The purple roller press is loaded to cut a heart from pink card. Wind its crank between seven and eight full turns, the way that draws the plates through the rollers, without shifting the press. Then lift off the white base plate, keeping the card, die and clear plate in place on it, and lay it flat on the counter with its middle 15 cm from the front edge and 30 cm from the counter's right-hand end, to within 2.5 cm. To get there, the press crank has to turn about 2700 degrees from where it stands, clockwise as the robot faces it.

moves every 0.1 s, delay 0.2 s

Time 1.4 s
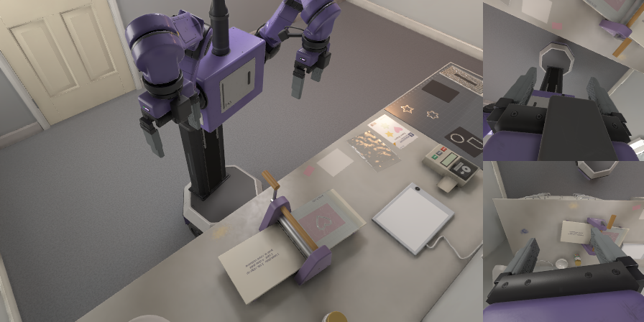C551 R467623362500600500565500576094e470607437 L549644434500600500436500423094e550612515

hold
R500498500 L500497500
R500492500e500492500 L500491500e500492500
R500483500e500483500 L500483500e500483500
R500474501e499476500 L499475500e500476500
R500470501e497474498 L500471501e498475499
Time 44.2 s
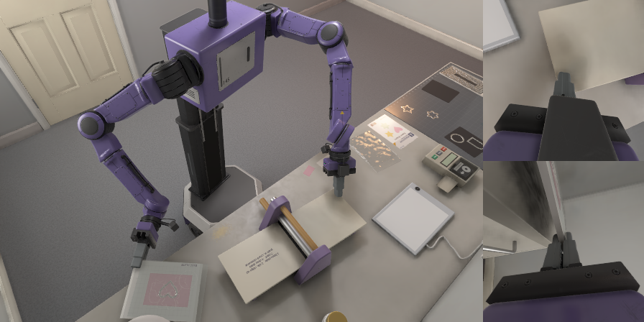C551 R421737335489500401499400500008e384681432 L585728395507585448401501488000e580642497

R502511498
R502508498
R503506498
R503505497
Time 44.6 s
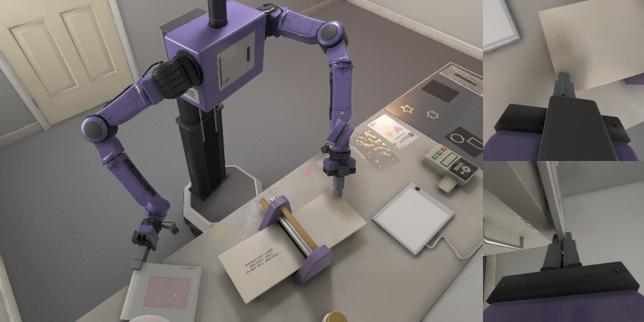C551 R420742335488500401500400500008e386683431 L585728395507585448401501488000e580642497

R503504497
hold
hold
R503503498501500502518
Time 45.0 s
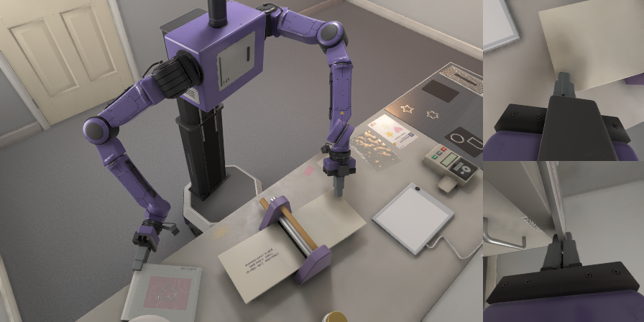C551 R420743335488500401499400500008e386684431 L585728395507585448401501488000e580642496

hold
hold
R502502497500500500500
R501502497
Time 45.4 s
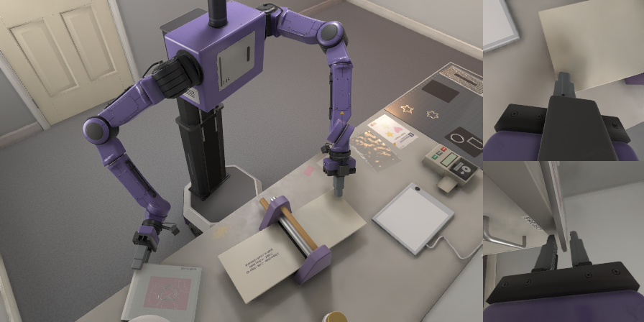C551 R420744335488500401500400500026e386684431 L585728395507585448401501488000e580642496

R498502497
R494502497e498497503
R488502497501499501500e496494503
R485501496503498501500
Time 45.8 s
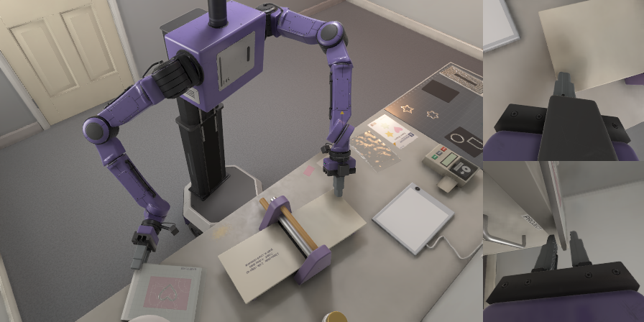C551 R419744335488500401499400500026e386683431 L585728395507585448401501488000e580642496

R485500495505497501500
R489499492508494501500
R495497489512492501500
R500496487515490502500
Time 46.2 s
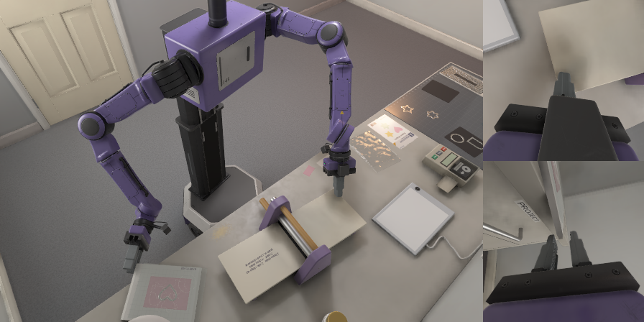C551 R412743335492505400500400495026e383676431 L585728395507585448401501488000e580642496

R504496486517489502500
R505496486517488502500
R505496486518488502500
R506496487517488502500
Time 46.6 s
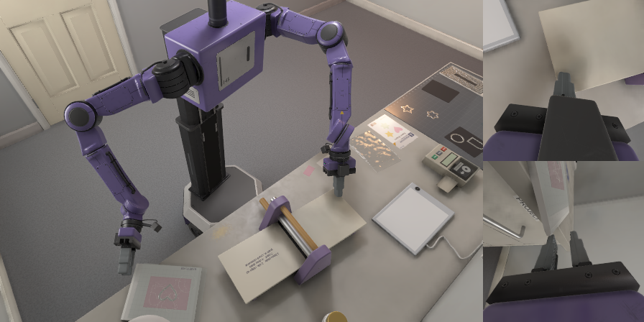C551 R412741331506524403503403476026e380662426 L585728395507585448401501488000e580642496

R506497489516490501500
R508497490512492501500
R510499490509494501500
R512500490505496501500
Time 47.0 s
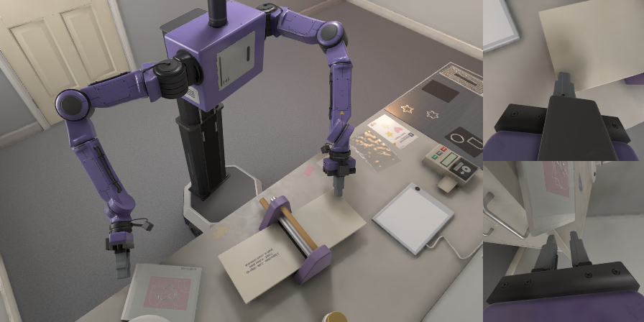C551 R413739328518543411509410458026e379652425 L585728395507585448401501488000e580642496

R515501490
R517502491
R520502491
R521502490
